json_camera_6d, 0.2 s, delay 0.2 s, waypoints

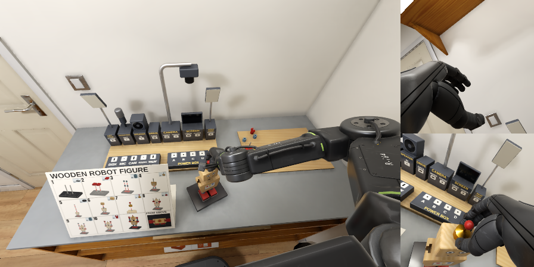R 33 116 587, -26 64 72, 1 -75 67, 18, tips 12 24 104, 20 55 106, 5 54 105, -9 36 47, -18 36 43. L -441 -67 288, 1 -20 98, 26 95 19, 50, tips 13 -8 104, 17 -71 106, 3 -70 105, -11 -71 102, -23 -72 92. Base. Head -12 48. Camera 1599, 0 -67 -74
{"right": {"position": [0.033, 0.116, 0.587], "rotation": [-0.966, -0.177, -0.189, 0.006, -0.745, 0.667], "gripper": 0.018, "thumb": [0.012, 0.024, 0.104], "index": [0.020, 0.055, 0.106], "middle": [0.005, 0.054, 0.105], "ring": [-0.009, 0.036, 0.047], "little": [-0.018, 0.036, 0.043]}, "left": {"position": [-0.441, -0.067, 0.288], "rotation": [0.966, -0.252, -0.066, 0.260, 0.947, 0.191], "gripper": 0.050, "thumb": [0.013, -0.008, 0.104], "index": [0.017, -0.071, 0.106], "middle": [0.003, -0.070, 0.105], "ring": [-0.011, -0.071, 0.102], "little": [-0.023, -0.072, 0.092]}, "base": [0.000, 0.000, 0.000], "head": [-0.217, 0.837]}

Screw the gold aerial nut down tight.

{"right": {"position": [0.033, 0.116, 0.587], "rotation": [-0.966, -0.139, -0.219, -0.044, -0.744, 0.667], "gripper": 0.017, "thumb": [0.011, 0.023, 0.104], "index": [0.020, 0.055, 0.106], "middle": [0.005, 0.054, 0.105], "ring": [-0.009, 0.036, 0.047], "little": [-0.018, 0.036, 0.042]}, "left": {"position": [-0.440, -0.067, 0.287], "rotation": [0.966, -0.251, -0.065, 0.259, 0.948, 0.182], "gripper": 0.050, "thumb": [0.012, -0.008, 0.104], "index": [0.018, -0.071, 0.106], "middle": [0.003, -0.070, 0.105], "ring": [-0.011, -0.071, 0.102], "little": [-0.023, -0.071, 0.092]}, "base": [0.000, 0.000, 0.000], "head": [-0.217, 0.837]}
